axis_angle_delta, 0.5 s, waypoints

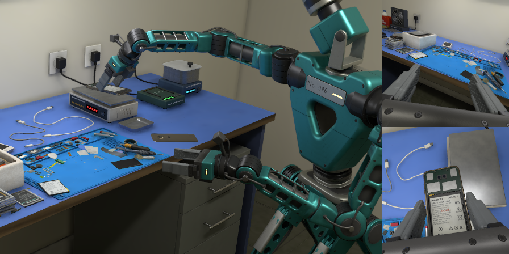R 433 -670 906, 22 -49 -84, -91 -42 0, 71. L 481 -130 864, 67 -74 -9, -74 -67 0, 87. Camera 1297 1213 1559, -51 -79 -35, -86 51 10

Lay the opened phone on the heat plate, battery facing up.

right position: -4.2 -10.7 -1.1; rotation: 0.03 -0.02 -1.00 4.5; gripper: 6.5
left position: 0.0 0.0 0.0; rotation: -0.84 -0.47 0.28 0.2
